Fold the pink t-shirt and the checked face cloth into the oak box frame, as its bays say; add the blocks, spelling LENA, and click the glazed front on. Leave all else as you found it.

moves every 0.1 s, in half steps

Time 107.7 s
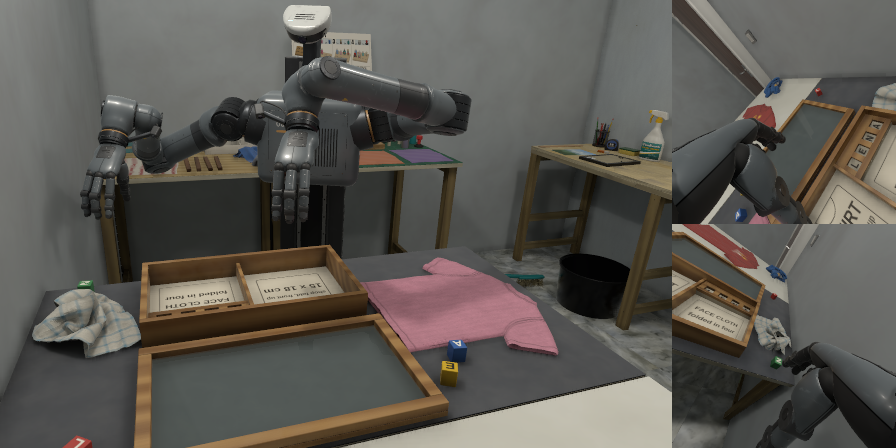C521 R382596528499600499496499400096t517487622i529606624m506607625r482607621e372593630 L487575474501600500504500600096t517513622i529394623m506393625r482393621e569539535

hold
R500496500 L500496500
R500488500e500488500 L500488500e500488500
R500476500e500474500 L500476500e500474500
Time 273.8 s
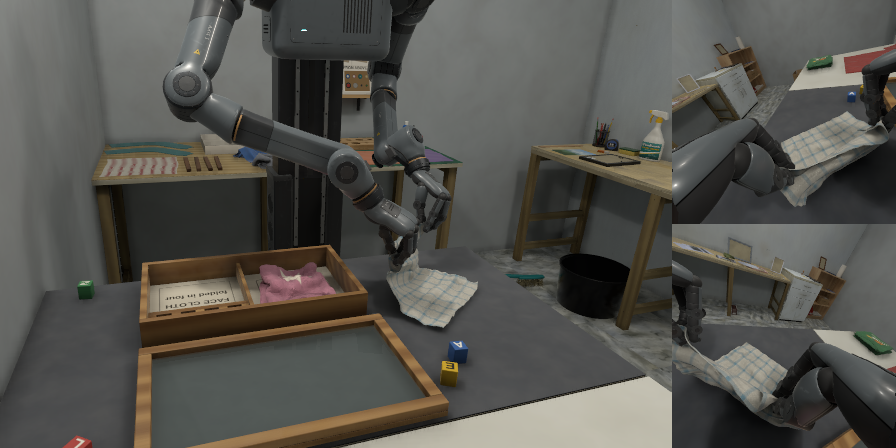C521 R543607495510597524592500461000t516533623i523545623m506546624r487548621e433531511 L563607537482594471416501555000t516461624i524448626m506452625r487452621e543522643

R475514510 L476516514
R481510508 L483512510
L490508506
hold
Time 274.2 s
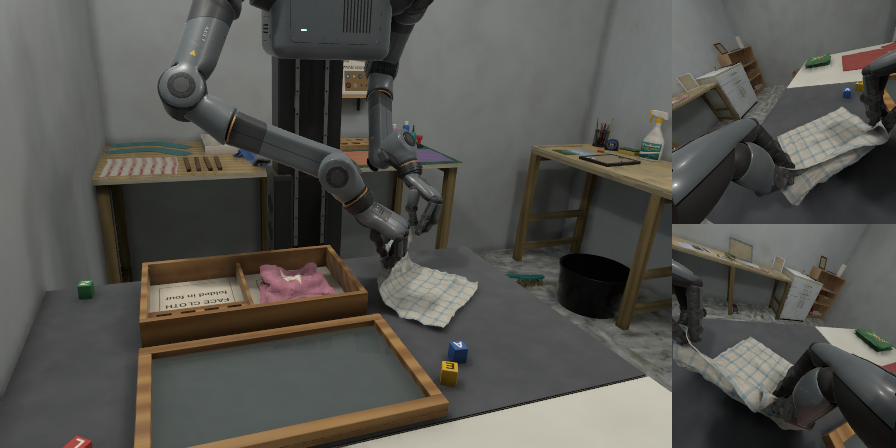C521 R539609497510597524592500461000t516533623i523545623m506546624r487548621e430532513 L559609538482594471416501555000t516461624i524448626m506452625r487452621e540521643

L499500504
hold
hold
hold
hold
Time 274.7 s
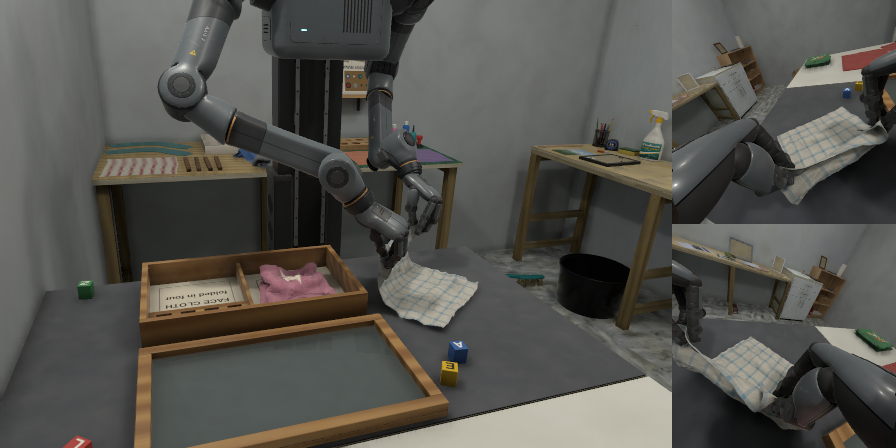C521 R539609497510597524592500461000t516533623i523545623m506546624r487548621e430532513 L559609538482594471416501555000t516461624i524448626m506452625r487452621e540521643

Re495502495 L499500502e503504505
R499498498e492508492 Le504508507
Re489514493 Le503512511
Re489518493 Le503514513
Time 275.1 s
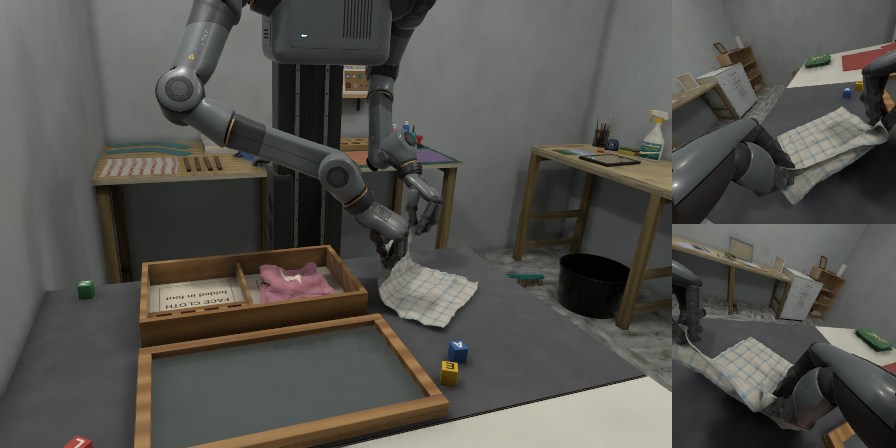C521 R539609497510597524592500461000t516533623i523545623m506546624r487548621e429533512 L559609538482594471416501555000t516461624i524448626m506452625r487452621e541523644

Re487522493 Le505518514
Re487526493 Le506520516
Re486528490 Le506522516
Re487528488 L499498502e504524516
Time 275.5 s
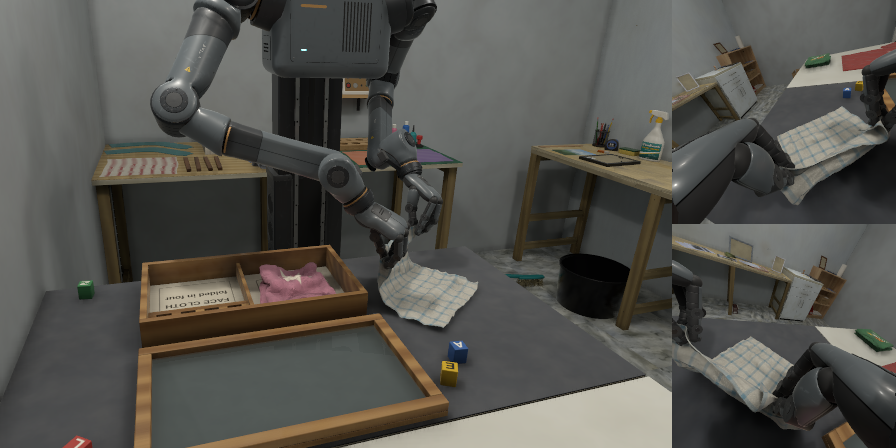C521 R539609497510597524592500461000t516533623i523545623m506546624r487548621e427539511 L559609538482594471416501555000t516461624i524448626m506452625r487452621e542528647

Re487528488 Le504524516
R499498498e489528489 Le505524514
Re490528489 Le505524514
Re490528489 Le505524514
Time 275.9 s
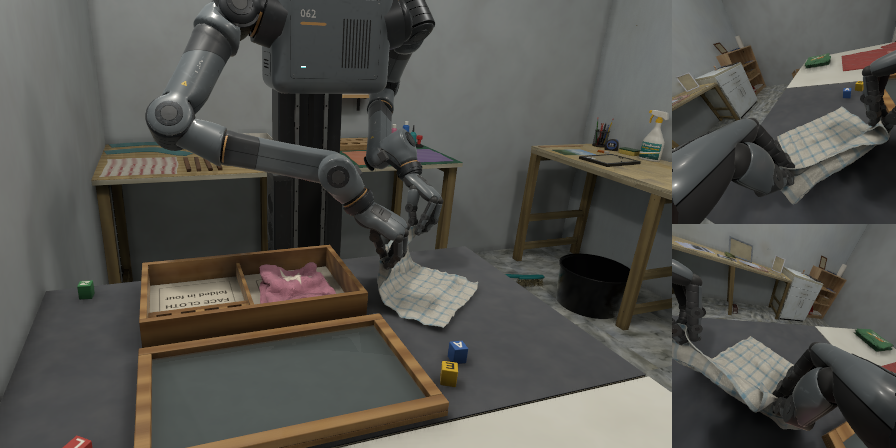C521 R539609497510597524592500461000t516533623i523545623m506546624r487548621e425545509 L559609538482594471416500555000t516461624i524448626m506452625r487452621e543534649

Re491526487 Le505524512
R499498498e492524490 Le503522511
Re494520490 L499500502e502520509
Re496516493 Le502516507
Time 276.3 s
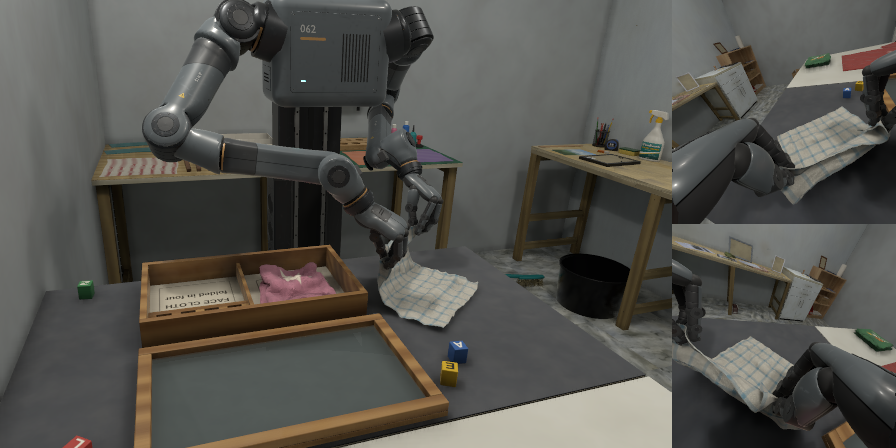C521 R539609497510597524592500461000t516533623i523545623m506546624r487548621e423551507 L559609538482594471416500555000t516461624i524448626m506452625r487452621e544539651

R499500498e497512495 Le503512505
Re497508495 L499502502
hold
hold
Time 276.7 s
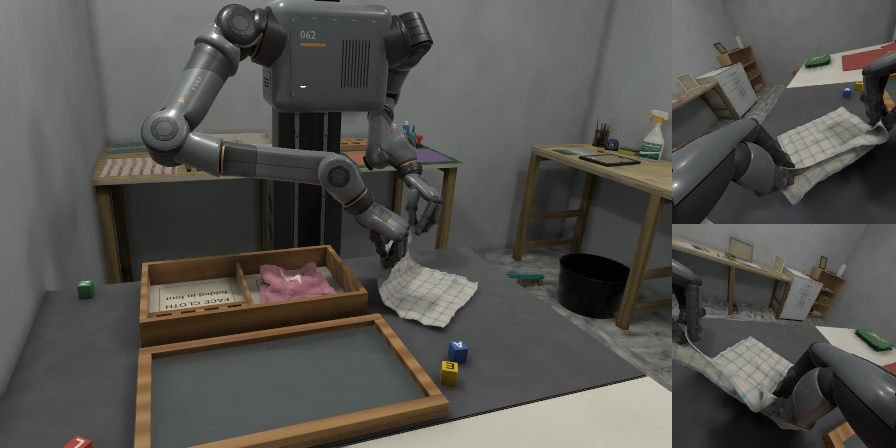C521 R539609497510597524592500461000t516533623i523545623m506546624r487548621e423553506 L559609538482594471416500555000t516461624i524448626m506452625r487452621e544541652

hold
hold
R502500494499504502500 L502502499
R506500491499508502500 L508502492501502502500
R512502487499514504500 L516502488503502505500
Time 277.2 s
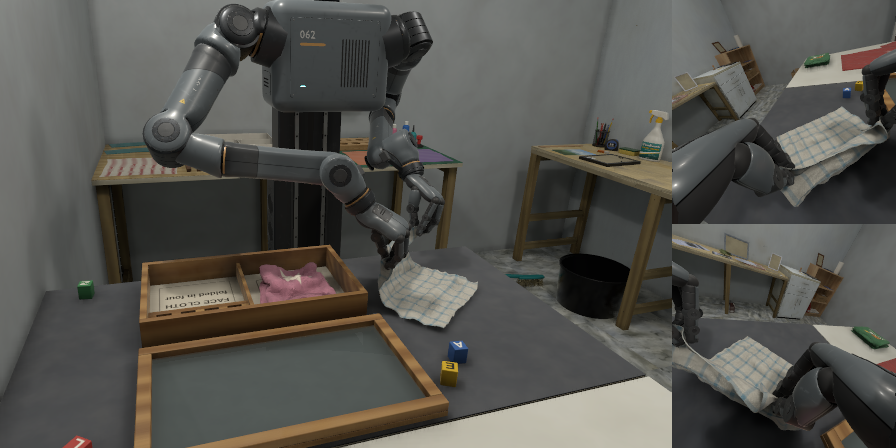C521 R540609496510597523590501457000t516533623i523545623m506546624r487548621e424554506 L560609537480594472417499555000t516461624i524448626m506452625r487452621e545542651

R515502483501518504500 L521502483502502507500
R519504482501520504500 L524502479502504507500
R519504482498522506500 L525502476502504507500
R519504482498522506500 L526502474504504507500
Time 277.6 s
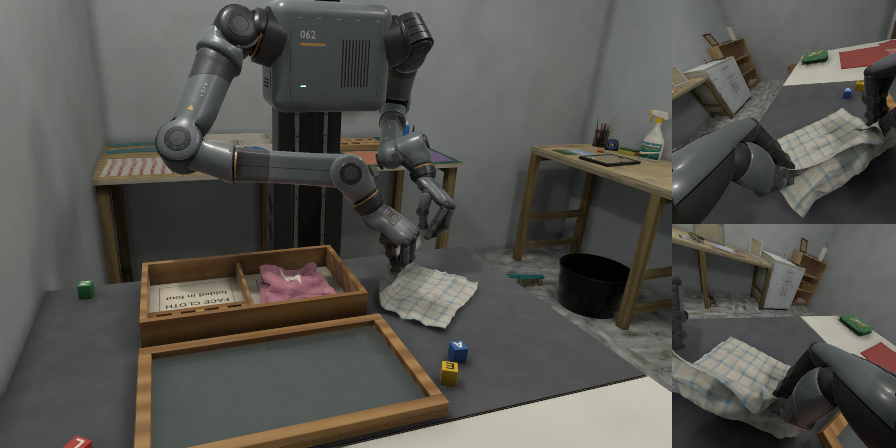C521 R544610492510597522583504444000t516533623i523545623m506546624r487548621e429558508 L565610533475593474418494557000t516461624i524448626m506452625r487452621e553547648

R520506480500522506500 L527504476504504507500
R522506481500524506500 L527504476504504507500
R521506483500524508500 L529506477504504507500
R521508483500524508500 L527506476506506510500
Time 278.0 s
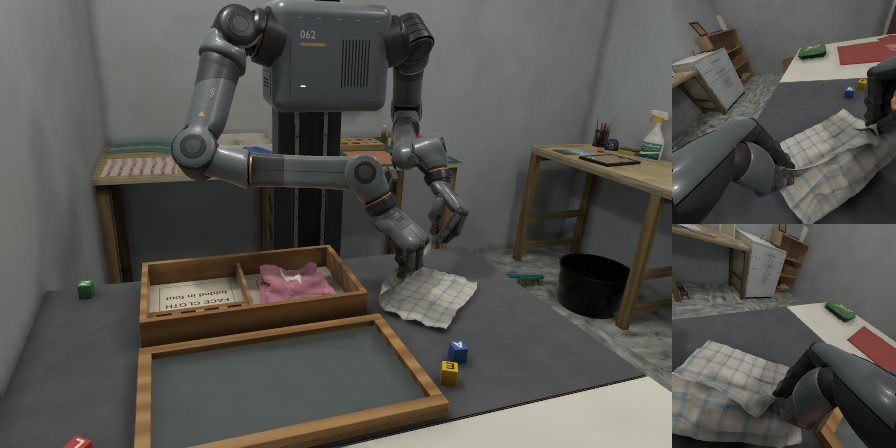C521 R549611488509597521571509430000t516533623i523545623m506546624r487548621e436561510 L571611528469593478421487559000t516460624i524448626m506451625r487452621e562552643

R522510481500526508500 L527506476506506510500
R519510482502526509500 L527508476506504510500
R519510482502524509500 L527510476506504510500e549510472
R519512482500524508500 L526510478506506510500
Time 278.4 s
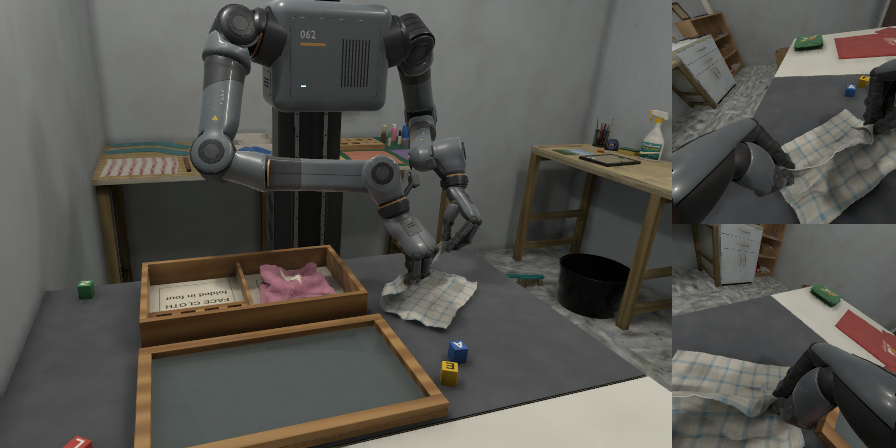C521 R553614484507598521556514418000t516533623i523545623m506546624r487548621e445564512 L576613523461591484424478562000t516460624i524448626m506451625r487452621e572555636

R521514485500526508500 L526512480506506510500
R518514486502526509500 L524512479508504510500
R518514486502524509500e541498501 L524516481508504510500
R518516486500524508500 L524518481508504510500
